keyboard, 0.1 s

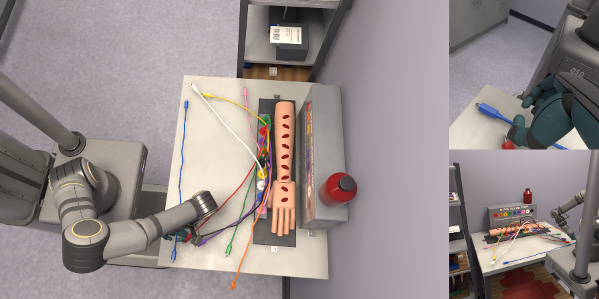R -164 1034 84, 3 90 -43, -99 10 13, 6, tips 15 27 90, 15 53 91, 5 37 62. Base. Camera 1901, -1 94 35, 100 1 0

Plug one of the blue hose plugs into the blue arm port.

> a1 f1 x1
